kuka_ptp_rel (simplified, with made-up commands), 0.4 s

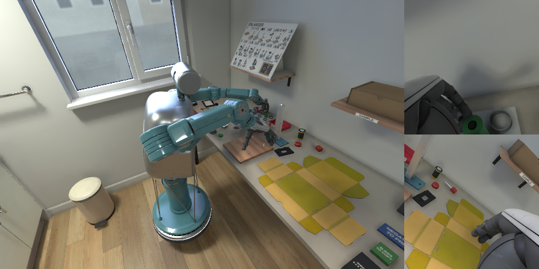R joints 59 132 -19 131 119 -56 23, 382 -385 1042, 0 0 -100, 100 0 0, 96, tips 15 -12 123, 21 106 124, 4 106 125. L joints 96 19 -82 49 47 -61 84, 792 213 799, 19 -23 -95, -78 -63 0, 14, tips 17 -26 107, 17 -66 108, 6 -45 66. Torso joints 155. Base. Camera 49 -941 1541, 15 81 -57, 97 -25 -9

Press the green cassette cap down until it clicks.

L: PTP_REL {A1 0.52, A2 0.20, A3 0.28, A4 0.53, A5 0.18, A6 -0.77, A7 -0.18}
L: GRIP(18.5)
L: SET_thumb({thumb_x -0.2, thumb_y 2.3, thumb_z 0.1})
L: SET_index({index_x -0.1, index_y -2.8, index_z 0.2})
L: SET_middle({middle_x 0.0, middle_y 0.6, middle_z 3.5})
